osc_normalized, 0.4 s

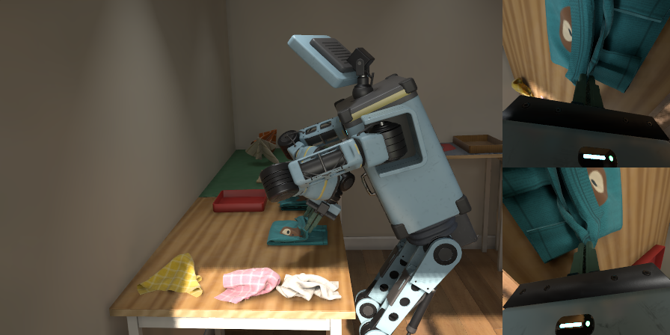R 301 -75 836, 55 3 -84, 84 -5 55, 2. L 295 79 841, 54 3 -84, -84 4 -54, 4. Base. Camera 253 1685 1430, 14 -97 -22, -99 -13 -6

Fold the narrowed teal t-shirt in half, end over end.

[-0.063, 0.001, -0.112, -0.001, -0.047, 0.001, 0.98, -0.069, 0.004, -0.122, -0.001, -0.038, -0.002, 0.97, 0.000, 0.000, 0.000]
